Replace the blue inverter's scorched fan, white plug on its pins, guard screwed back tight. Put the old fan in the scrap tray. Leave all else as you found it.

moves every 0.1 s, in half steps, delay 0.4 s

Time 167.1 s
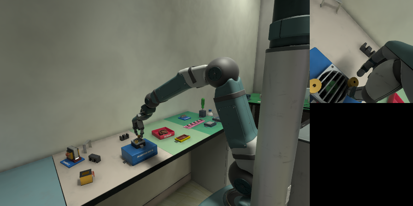C513 R473592456500600500432500573018t516523625i515567625m506544574e552509378

R556500486500506500500t504505499
R557498532500514500500t501501500
R517502558498512499500t500499500
R486502564498506499500i497493499
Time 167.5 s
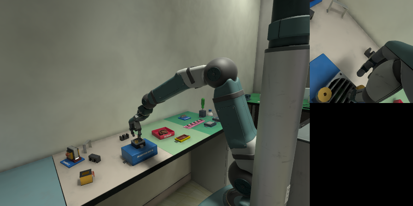C513 R471592448500600500428500569014t514526624i515567625m506544574e554508374

R454502521498494499500
R446500468500488500500t500499500i500499500
R483498439502490501500
R523498441t514505501
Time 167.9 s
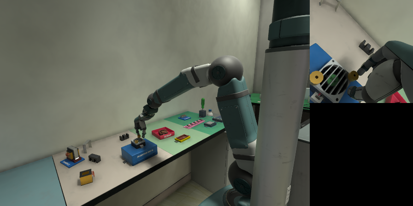C513 R475592457500600500432500574014t515527624i515568626m506544574e553509377

R551498483500506500500t512505501
R556500533500514500500t503502500
R518504559498512499500t499500500
R486502564498506499500i497495499
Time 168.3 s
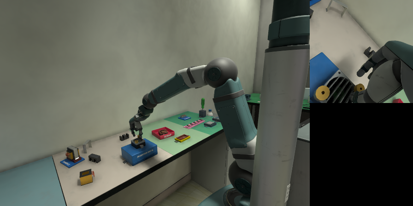C513 R471592448500600500428500569016t513525624i515567626m506544574e554508374

R457500524500496500500i499496499
R447500469500488500500i500499500
R485498440502488501500
R523500444502496501500t514506500
